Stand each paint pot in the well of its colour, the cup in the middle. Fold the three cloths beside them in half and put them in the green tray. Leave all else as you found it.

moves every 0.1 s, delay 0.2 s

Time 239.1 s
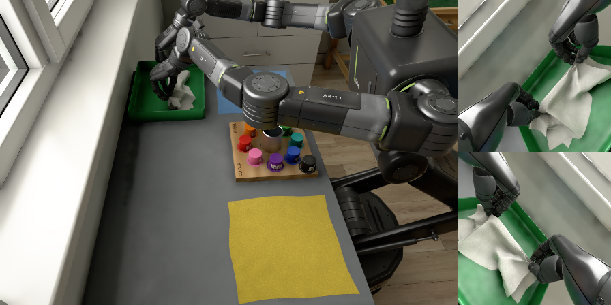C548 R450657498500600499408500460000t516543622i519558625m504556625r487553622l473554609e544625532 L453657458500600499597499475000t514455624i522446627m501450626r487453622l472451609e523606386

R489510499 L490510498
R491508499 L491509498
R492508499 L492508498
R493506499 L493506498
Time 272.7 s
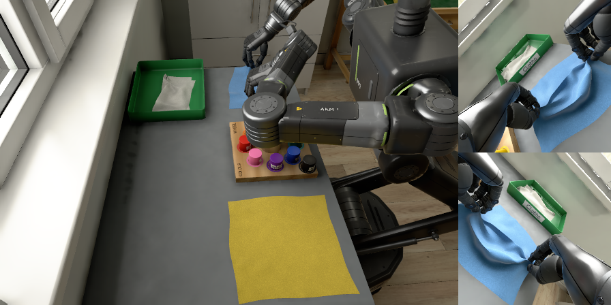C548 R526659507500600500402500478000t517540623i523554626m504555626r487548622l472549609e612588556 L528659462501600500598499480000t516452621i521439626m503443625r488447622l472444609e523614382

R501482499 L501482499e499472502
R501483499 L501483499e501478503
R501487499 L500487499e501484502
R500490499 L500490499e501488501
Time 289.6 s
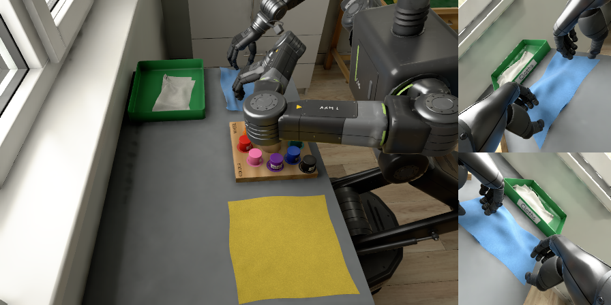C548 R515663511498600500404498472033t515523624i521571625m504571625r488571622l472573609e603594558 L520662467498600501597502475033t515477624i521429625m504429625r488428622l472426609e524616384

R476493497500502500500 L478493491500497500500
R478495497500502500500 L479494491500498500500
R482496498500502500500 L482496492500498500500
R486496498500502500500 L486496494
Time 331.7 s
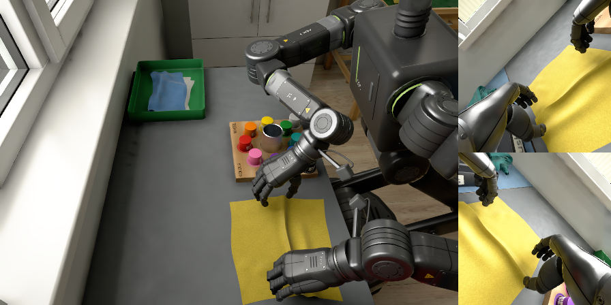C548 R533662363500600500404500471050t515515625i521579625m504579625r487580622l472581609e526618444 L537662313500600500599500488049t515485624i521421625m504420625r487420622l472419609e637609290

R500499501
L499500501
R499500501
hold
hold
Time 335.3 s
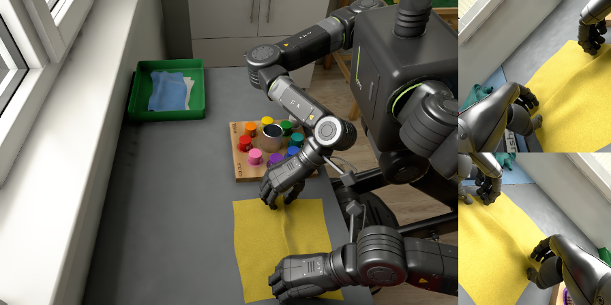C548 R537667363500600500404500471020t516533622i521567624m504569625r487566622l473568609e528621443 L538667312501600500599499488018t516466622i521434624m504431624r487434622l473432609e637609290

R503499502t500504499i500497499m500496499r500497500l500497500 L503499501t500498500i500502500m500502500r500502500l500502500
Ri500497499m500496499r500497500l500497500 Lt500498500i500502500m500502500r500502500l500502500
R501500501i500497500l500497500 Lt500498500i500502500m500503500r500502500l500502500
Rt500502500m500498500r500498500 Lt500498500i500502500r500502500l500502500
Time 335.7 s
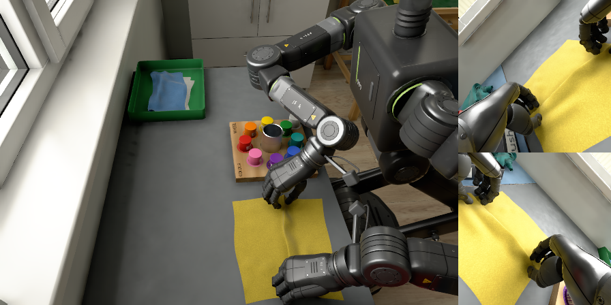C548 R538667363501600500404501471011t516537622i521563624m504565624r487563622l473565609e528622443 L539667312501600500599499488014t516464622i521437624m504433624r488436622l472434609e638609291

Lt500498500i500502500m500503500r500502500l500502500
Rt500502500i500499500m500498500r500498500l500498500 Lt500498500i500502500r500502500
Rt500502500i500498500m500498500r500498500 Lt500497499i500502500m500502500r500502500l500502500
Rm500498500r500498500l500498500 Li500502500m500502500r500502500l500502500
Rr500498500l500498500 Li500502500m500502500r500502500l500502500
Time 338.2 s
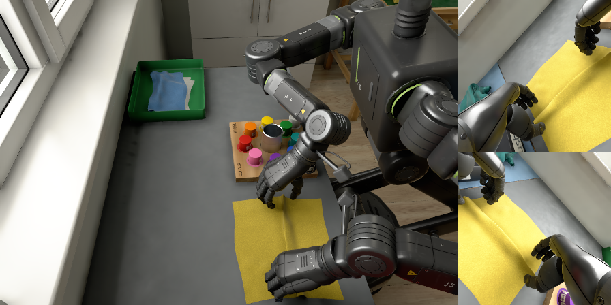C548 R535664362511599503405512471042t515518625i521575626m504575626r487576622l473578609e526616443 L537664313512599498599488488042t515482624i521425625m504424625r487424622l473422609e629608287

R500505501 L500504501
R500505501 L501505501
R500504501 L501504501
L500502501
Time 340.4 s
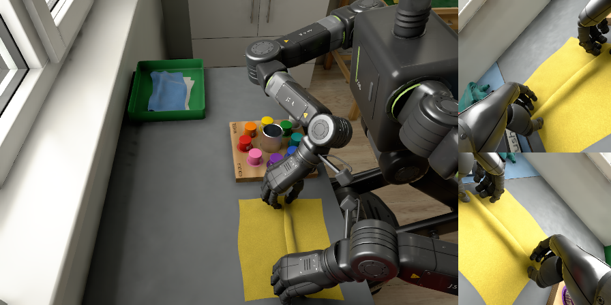C548 R538667363511599503405511471014t516536622i521563624m504568625r488564622l472566610e527618443 L539666313511599499599489488030t515471624i521417626m504434625r488436622l472434609e632607288

Rt500502499i500497500m500496500r500498500l500498500 Lt500499500i500507500m500502500r500501500l500501500
Rt500502499m500496500r500498500l500497500 L503502501i500513500
Rt500502500i500497500m500496500r500497500
Rt500501500 Lt500498500i500502500r500497500l500497500
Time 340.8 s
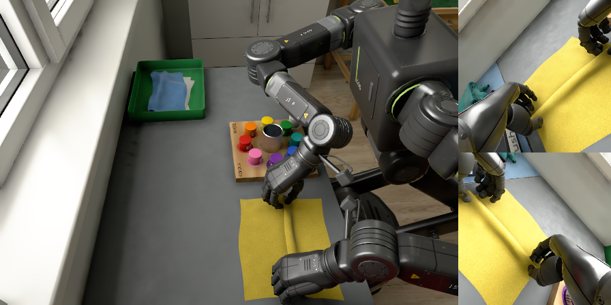C548 R538667363511599503405511471009t516539622i521560624m504565625r488561622l472563609e527618443 L539666313511599499599489488028t515470624i521417625m504436625r488436622l472434609e632607288

Ri500499500r500498500l500499500 Lt501493499i500502500m500502500r500498500
Rt500499501r500498500l500498500 Lt501489497i500504499m500503499l500498500
Rt499497501i500501500 Lm500503499
Rt499496502i500502501 Lt500494498i500506499m500503499r500501500l500502500
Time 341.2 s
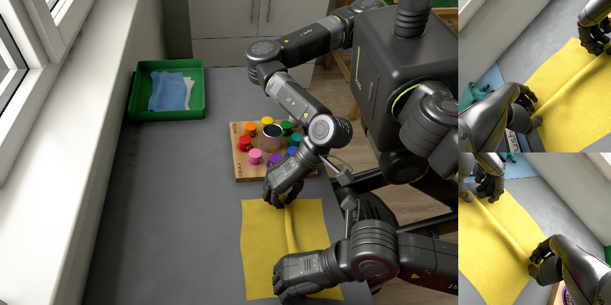C548 R538667363511599503405511471006t516540622i521558624m504563625r488558622l472560609e527618443 L539666313511599499599489488018t516463623i521421625m504438625r488434622l472431609e632607288

Rr500499500l501499500
Rt500494501i500503501m500499500r500502500l500501500
Rt500494501i500504501m500501501r500507500l501506500 Lr500501500
Rt500494500i500505500m500502500r500508500l500507500
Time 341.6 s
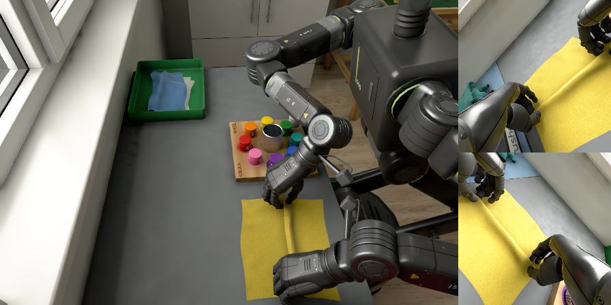C548 R538667363511599503405511471011t515536624i521560625m504563625r488557622l472559609e527618443 L539667313511599499599489488011t516458621i521422625m504441624r488435622l472433609e632607288

R501499501t500497500i500505500l500506500 L502499500500500500500t500505501i500506500m500497501r500498500l500498500
R501499501499500501500t500504500i500498500m500497500r500495500l500495500 L502498500500500501500t499508503i500499500m500500501r500503500l500504500
R501499501499500503500i500498500r500495500l500494500 L502498501500500502500t499505503i500497501m500502501r500505500l500505500
Rt500505500i500497500m500495500r500494500l500494500 L502498501500500502500l500506500
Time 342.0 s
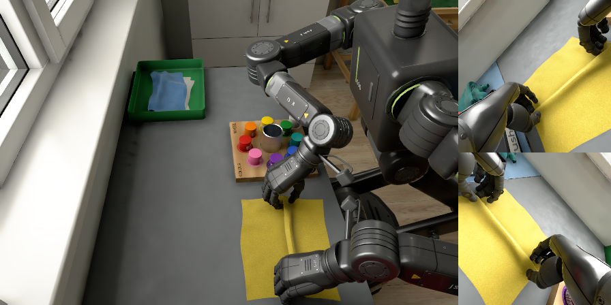C548 R538667363511599503405511471018t515531624i521563625m504564625r487564622l472565610e527618443 L539667312510599499599490488014t516462622i521426625m504440625r488435622l472433609e633607289

R501499501499500502500t500504500i500496500m500495500r500494500l500494500 L502499501500500502500t500498500m500504500r500505500l501506500
R501499501499500502500t500504500m500495500l500494500 L501500501500500502500t500497500m500504500r500505500l501506500
R501499501499500503500t500504500i500496500m500495500r500494500l500494500 L501500501500500502500t500497500m500504500r500505500l500506500
Rt500504500i500496500m500495500r500494500l500494499 L501500501500500502500t500497500m500504500r500506500l500505500
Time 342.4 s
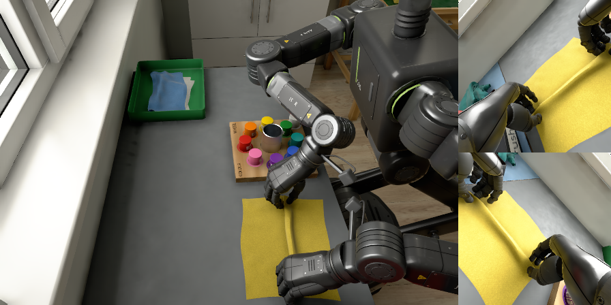C548 R538667363507600502405507471007t515537624i521559625m504558625r487555622l472556610e527618443 L540667313507600499599493488014t515463624i521421626m504445625r488442622l473441609e635607290

Rt500505500i500496500m500495500r500494500l500495499 Lt500497500m500505500r500506500l500505500
Rt500506500i500495500m500494500r500495499 L500500501500500501500t500497500m500505500r500506500l500506500
Rt500508499i500494500m500493499 Lt500496500m500505500r500506500
Rt500503499i500493499m500497499 Lt500495500m500505500
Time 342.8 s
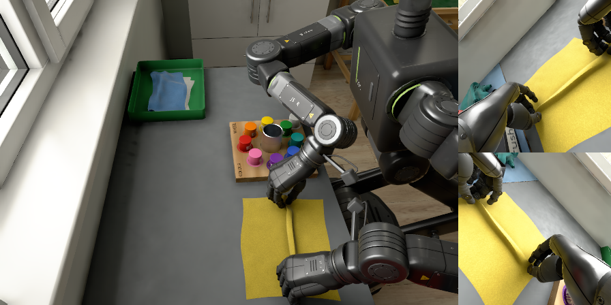C548 R538667363505600501404505471003t515538626i521556626m504555627r487548622l472550609e527617443 L540667313505600499599495488010t515460625i521422626m504449626r487449622l472448610e636607290

Ri500491498 Lt499494500
Rt500509497i499494498m501495497 Lt499494499m500503498
Rt500514496i499493498m501494498 Lt499496499i500502500m501504498r500491500l500495500
Rt501519494i499492497m501493497 Lt499491497i500507499m501506497r500493500l500493500
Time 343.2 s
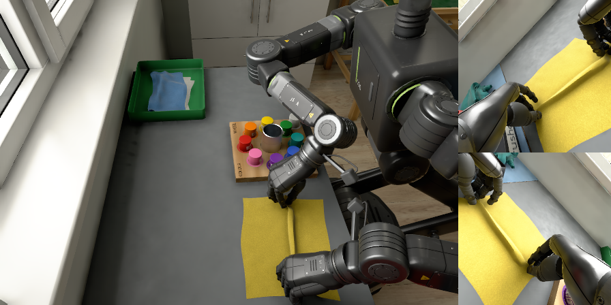C548 R538667363505600501404505471001t516537626i522552626m504553627r487547621l472549609e527617443 L540667313505600499599495488007t517457626i521421626m503450627r487453622l472451609e636607290

Lt499487496i500509499m501507497
Lt499486495
hold
Lt498491497i500503500r500501500l500501500
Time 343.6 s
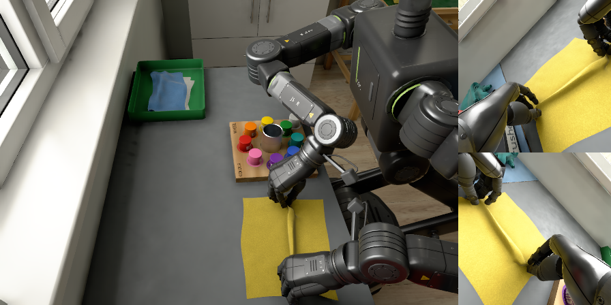C548 R538667363505600501404505471000t516538626i521552626m504553627r487547621l472549609e527617443 L540667313505600499599495488000t518451624i521430625m504451627r487446622l472444609e636607290

hold
hold
hold
Lt497494497
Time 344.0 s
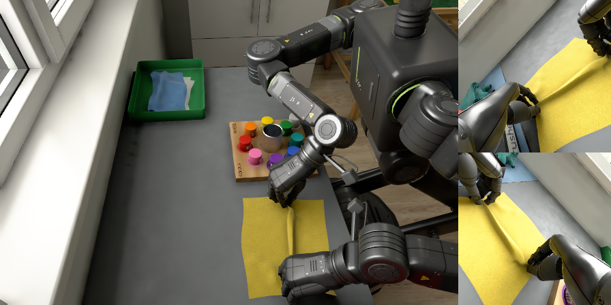C548 R538667363505600501405505471000t516538626i521552626m504553627r487547621l472549609e527617443 L540667313505600499599495488000t519448623i521430625m504453626r487447622l472445609e636607290

Lt497496498m500503498r500499500
L499499501500500501500t497508501i499500500m500493500r500492500l499493501
L499498502500500502500t497521502i500497500m500481501r500487500l498485501
L499498502t497530502i500495500m500478501r500484500l500483500
L499499502t497526500m500477500
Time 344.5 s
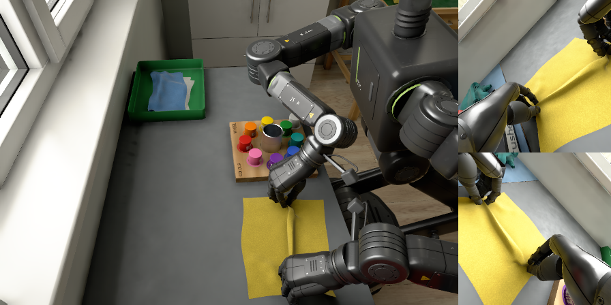C548 R538667363505600501405505471000t516538626i521552626m504553627r487547621l472549609e527617443 L540667313505600499599495488000t519448623i521431625m504452625r487445622l472444610e636607290

L498499501t498517499m500488499r500490500l501492499
L498499501l501495499
L499498502t500503500
L499498502
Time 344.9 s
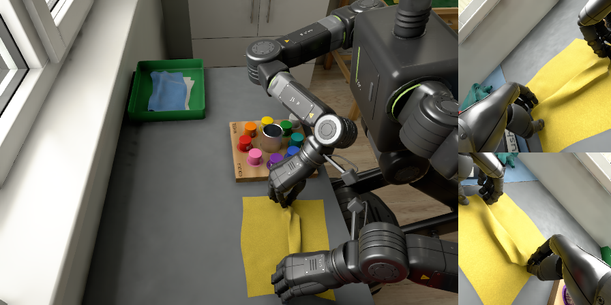C548 R538667363505600501405505471000t516539626i522552626m504552626r487547621l472549609e527617443 L539667313503600499599497488038t515479624i521426625m504425625r487427622l472425610e636608290

L499499502
hold
L499499502
L498499502
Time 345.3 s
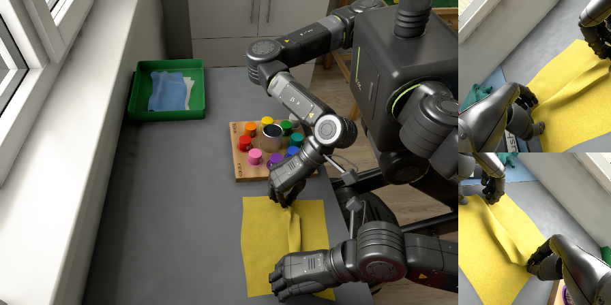C548 R538667363505600501405505471000t516539626i522552626m504552626r487547621l472549609e527617443 L538667313503600499599497488040t515481624i521426625m504425625r487425622l472423609e635607290

hold
L499500502
L499500502e498505500
Le499504500
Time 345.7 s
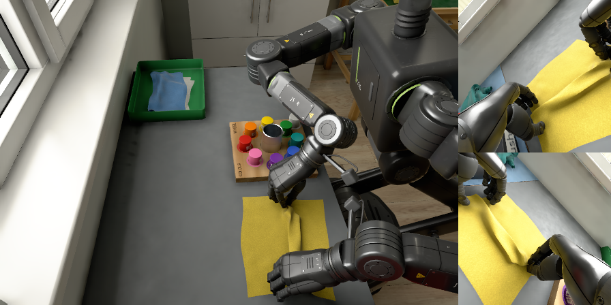C548 R538667363505600501405505471000t516539626i522552626m504552626r487547621l472549609e527617443 L538667314503600499599497488040t515481624i521426625m504425625r487425622l472423609e634607289

L499499501
hold
hold
hold
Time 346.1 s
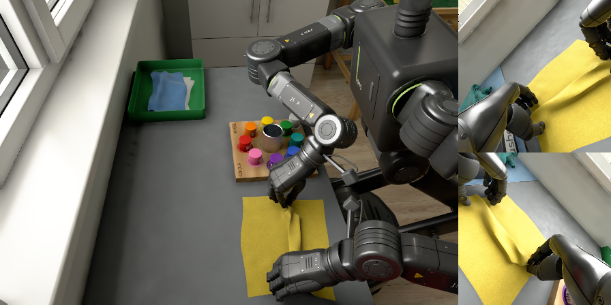C548 R538667363505600501405505471000t516539626i522552626m504552626r487547621l472549609e527617443 L537667314503600499599497488040t515481624i521426625m504425625r487425622l472423609e634608289

Lt500496500i500504500m500504500r500505500l500505500
Lt500495500m500505500r500506500l500506500
L501499501i500504500m500505500r500506500l500506500
Lt500497500i500504500m500505500r500506500l500505500
Lt500497500i500504500m500505500r500506500l500505500
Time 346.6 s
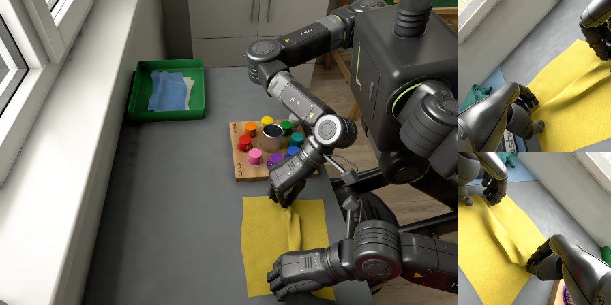C548 R538667363505600501405505471000t516539626i522552626m504552626r487547621l472549609e527617443 L537667314503600499599497488033t515477624i521429625m504429625r487430622l472428609e634608289

Li500504500m500505500r500506500l500505500
Lt500497500i500504500m500505500r500506500l500505500
Lt500497500i500504500m500505500r500506500l501505500
Lt500496500i500504500m500505500r500506499l501505500
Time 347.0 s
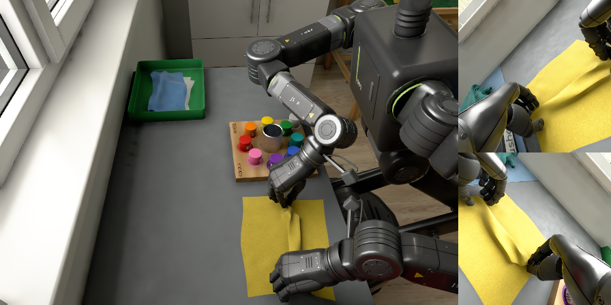C548 R538667363505600501405505471000t516539626i522552626m504552626r487547621l472549609e527617443 L537667314503600499599497488024t515474624i521434625m504435625r487437622l472434609e634608289

Lt500496500i500504500m500505500r500506499l500505500
Lt500496500i500504500m500505500r500506500l500504500
Lt500496500i500505500m500505500r500505500l500505500
Lt499496500i500505500m500505500r500505500l500505500
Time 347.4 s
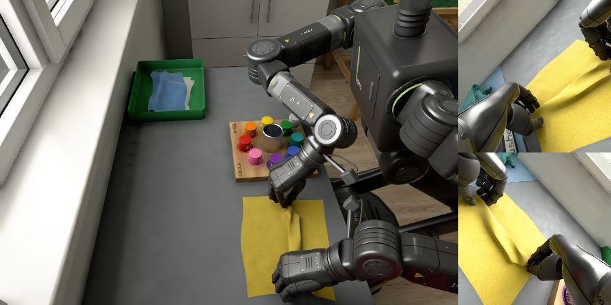C548 R538667363505600501405505471000t516539626i522552626m504552626r487547621l472549609e527617443 L537667314503600499599497488013t516469624i521439625m504442625r487446621l472441609e634608289

Lt499496500i500505500m500505500r500505500l500505500
Lt500496500i500505500m500506500r500505500l500505500
Lt500496500i500505500m500506500r500503500l500505500
Lt500495501i500505500m500505500
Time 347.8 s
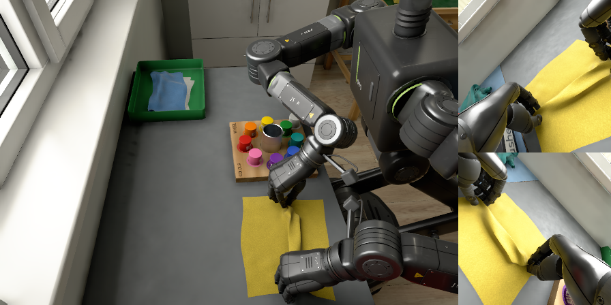C548 R538667363505600501405505471000t516539626i522552626m504552626r487547621l472549609e527617443 L537667314503600499599497488002t515465624i521445626m504449626r487452622l472447609e634608289

Lt500495500i500506499
Lt500494499
Lt500493499i500503499
Lt500491497i499505498m500503498
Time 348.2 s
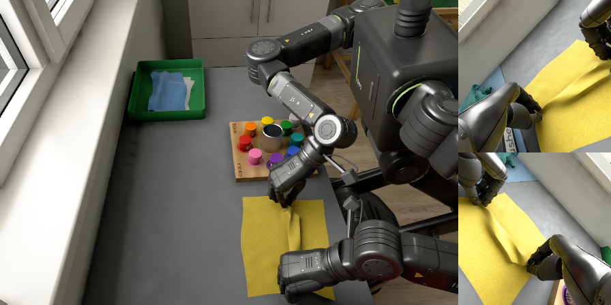C548 R538667363505600501405505471000t516539626i522552626m504552626r487547621l472549609e527617443 L537667314503600499599497488000t515463625i522449626m504452626r487453622l472451609e634608289

Lt501487496i499507498m501504498
Lt501484494i499509497m501505497
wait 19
R499497501500500501500t500520493i499491496m500493497 L500497501500501500500t501481493i498510496m500505497
R499494501500501501500t502528488i498486494m500491496 L500494501t502473489i498515494m501508496
R499491501499502501500t502533485i498483492m501490495 L500491501500501501500t503469486i498517492m501509495
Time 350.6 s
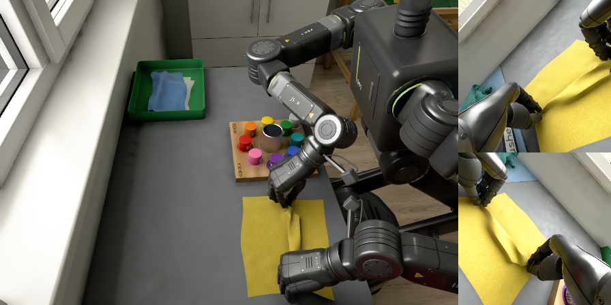C548 R538667363505600501404505471000t516539626i522552626m504552626r487547621l472549609e527617443 L537667314503600499599497488000t515462625i522449626m504452626r487453622l472451609e634608289

R500489501499502501500 L501488501500502501500t503469485i496518492
R499487501499502502500t504525487 L501487501500502501500i494517492
R500486500500502502500 L501486501500502501500
R499486500500502502500 L501486501500502501500
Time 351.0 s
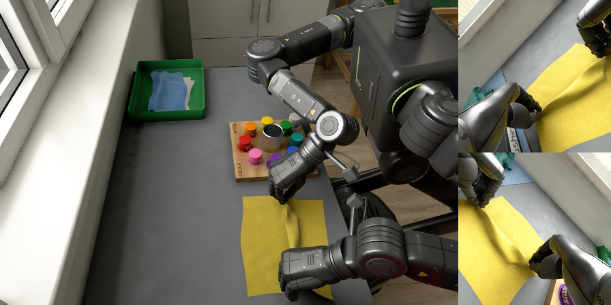C548 R538662363503600500404503473000t514547623i518554626m505548625r487547621l472549609e527615442 L538662314502600499599498485000t515460625i523449626m504454625r487453622l472451609e635608290

R499486501e500490496 L501486501500502501500t503470486
R499487501500502501500t502513494i502487495m500497498r500504500l501504500e500487497 L501487501500502501500
R499488501499502501500e500486497 L501488502501502501500
R500490501499502501500t502509496i501489496m500498498e501486497 L500490501
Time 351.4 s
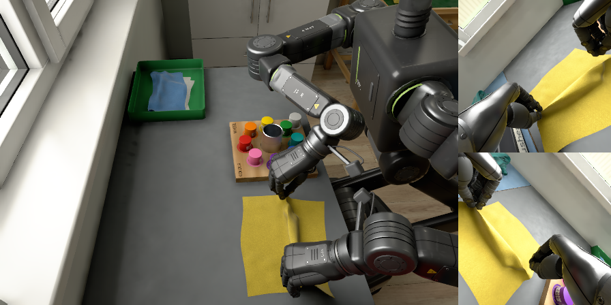C548 R537657363501600500403501476000t514547623i519554626m505549625r487548621l472550609e527611441 L538657314501600499598499483000t516460625i524449626m504454625r487453622l472451609e637609290

R500492501500501501500t501505498i500493498m499500500e501487497 L500493501500501500500
Rt500499500i500497499m499501500e501491497 L500495501
hold
Rt500499499m500501500
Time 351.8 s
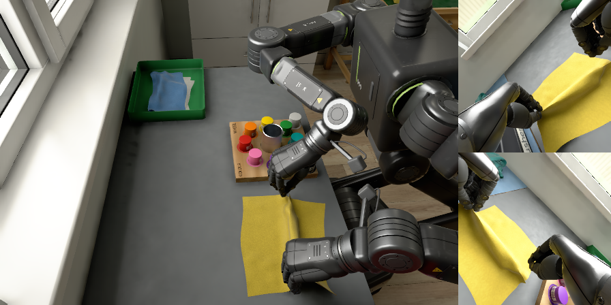C548 R537654363500600500403500478000t515546623i522554626m504549625r487551621l473553609e527606441 L538654314500600500598500481000t516459625i524449626m504454625r487453622l472451609e637609290

Rt500501499
hold
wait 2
Rm500499500
hold
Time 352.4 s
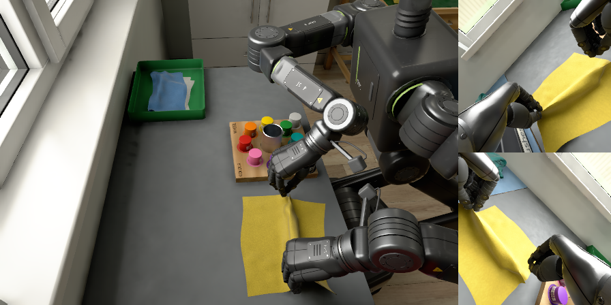C548 R537654363500600500403500477000t515544623i522553626m504549625r487551621l473553609e527606441 L538654314500600500598500481000t516459625i524449626m504454625r487453622l472451609e637609290

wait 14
L500498501
R501499501t500498500i500501500m500503500r500503501l499503501 L500497501
R502499500t500485502i501512502m499514502r500509501l498514502 L500497501
R502499499500499500500t500474502i501520501m499524503r500526501l499524501 L501496501
R502500499t500472500i499524499m501524500l501523500 L501495501
R502500500500499500500m501514498r501515499 L500495502
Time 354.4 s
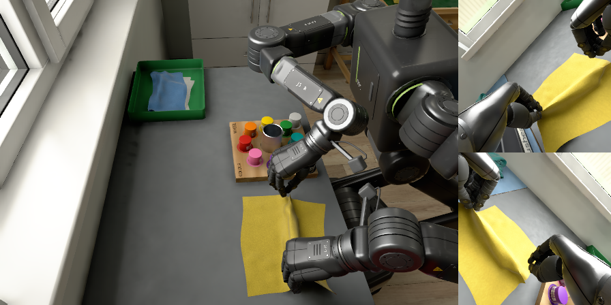C548 R537654363500600500403500477008t515536624i523560627m503558626r487557622l471562610e527606440 L538654314500600500598500481000t516459625i524449626m504454625r487453622l472451609e637609290

R502501500500499499500i499510499m501509498r500508499l501507499 L500494502
R502502500t500497500 L500494502
R502503500500499500500i500501500l500502499 L500494502
R502504499t500501501 L500495502
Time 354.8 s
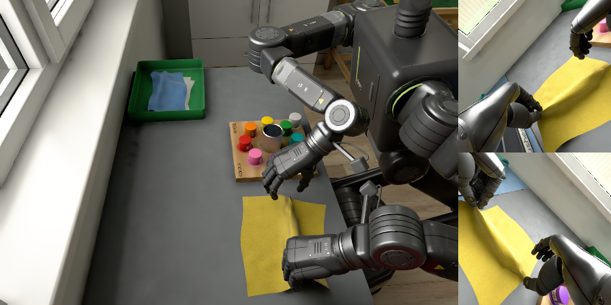C548 R538655362500600500403500476050t515513624i521580626m504577625r488578622l473581610e527607440 L538652315500600500598500481000t516459625i524449626m504454625r487453622l472451609e636609290

R502505499500499500500 L501495501
R502505500500499499500 L501496501
R502506500 L500496501
R502508500500499500500
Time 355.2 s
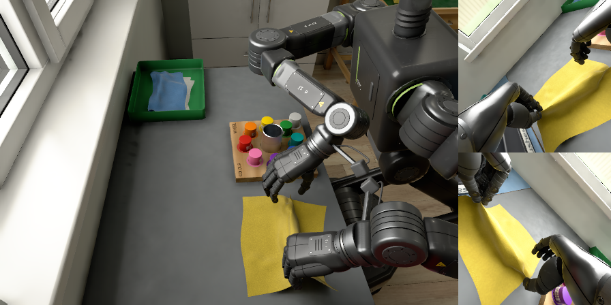C548 R538657362500600500403501475052t515513625i521581626m504580625r487581622l472583609e527608439 L538650315500600500598500481000t516459625i524449626m504454625r487453622l472451609e636609290

R502509499
R501508500499499500500
R501508500
R501509501
